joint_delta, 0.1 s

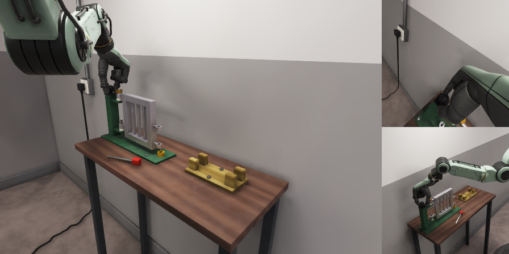R joints -47 28 82 -12 -75 35, 556 496 906, -6 15 -99, 96 27 -1, 16, tips 19 31 148, 20 79 149, 8 54 77, -14 51 69. Torso joints 680. Camera 58 -261 1043, 76 57 -31, 61 -79 2

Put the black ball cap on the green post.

R500500499500501500505t500497501i499505500m500499505r500499506
